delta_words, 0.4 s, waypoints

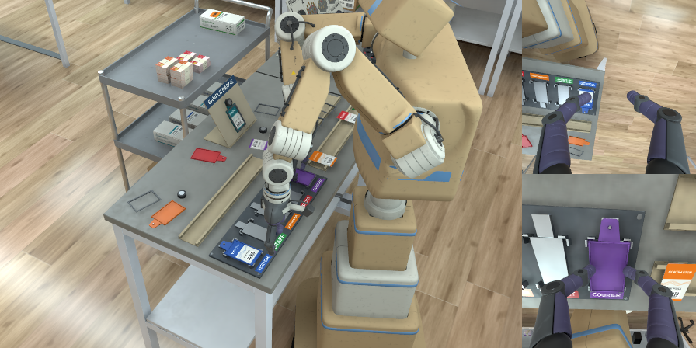R 121 1169 1333, 2 100 0, 48 -1 88, 41, tips 0 -28 146, 0 29 147. L 32 979 870, 0 100 0, -29 0 -96, 53, tips 0 35 146, 0 -35 147. Base. Camera 1204, 0 66 75, 100 0 0

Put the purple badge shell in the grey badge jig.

R down 1 tipaway 0 open 6t500493500i500505500 L right 0 tipaway 0 close 1t500500500i500499500 B500500499
